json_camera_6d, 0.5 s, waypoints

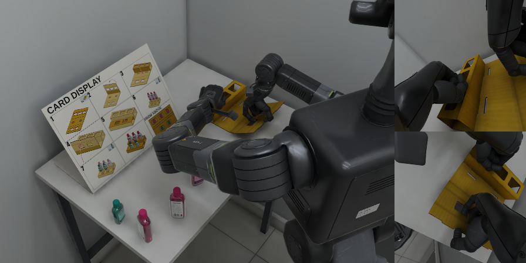R 220 -31 1472, 39 83 39, -67 -4 74, 20, tips 17 23 107, 17 72 110, 6 45 63, -10 43 56, -22 41 51. L 77 -100 1550, 15 27 95, -22 95 -24, 0, tips 34 -67 98, 21 -42 63, 6 -41 64, -10 -37 58, -22 -37 55. Base. Camera 1074, 0 -70 -71
{"right": {"position": [0.220, -0.031, 1.472], "rotation": [-0.633, 0.553, -0.542, -0.668, -0.038, 0.743], "gripper": 0.020, "thumb": [0.017, 0.023, 0.107], "index": [0.017, 0.072, 0.110], "middle": [0.006, 0.045, 0.063], "ring": [-0.010, 0.043, 0.056], "little": [-0.022, 0.041, 0.051]}, "left": {"position": [0.077, -0.100, 1.550], "rotation": [0.963, 0.177, -0.205, -0.224, 0.945, -0.237], "gripper": 0.000, "thumb": [0.034, -0.067, 0.098], "index": [0.021, -0.042, 0.063], "middle": [0.006, -0.041, 0.064], "ring": [-0.010, -0.037, 0.058], "little": [-0.022, -0.037, 0.055]}, "base": [0.000, 0.000, 0.000]}

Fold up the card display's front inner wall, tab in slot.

{"right": {"position": [0.218, -0.037, 1.469], "rotation": [-0.634, 0.554, -0.540, -0.670, -0.044, 0.741], "gripper": 0.005, "thumb": [0.018, 0.039, 0.101], "index": [0.020, 0.051, 0.097], "middle": [0.006, 0.045, 0.063], "ring": [-0.010, 0.043, 0.057], "little": [-0.021, 0.041, 0.052]}, "left": {"position": [0.075, -0.086, 1.562], "rotation": [0.963, 0.189, -0.190, -0.233, 0.941, -0.246], "gripper": 0.000, "thumb": [0.032, -0.053, 0.109], "index": [0.021, -0.042, 0.063], "middle": [0.006, -0.041, 0.064], "ring": [-0.010, -0.038, 0.058], "little": [-0.022, -0.037, 0.054]}, "base": [0.000, 0.000, 0.000]}
